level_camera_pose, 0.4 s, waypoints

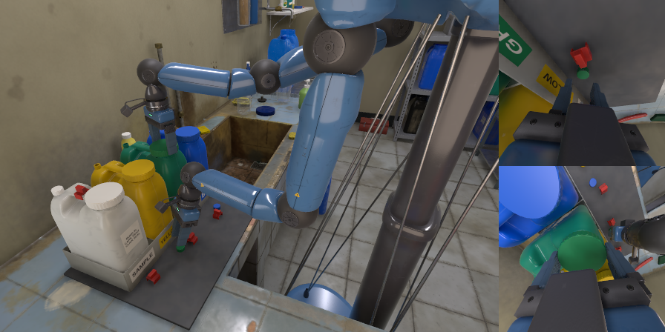R -275 409 778, -1 100 -2, 71 0 -71, 85. L -229 655 619, -29 94 -19, 55 0 -83, 37. Base. Camera 1039, -1 53 85, 100 1 0
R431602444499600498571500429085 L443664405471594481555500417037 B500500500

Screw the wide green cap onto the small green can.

R433604445500600500570500429077
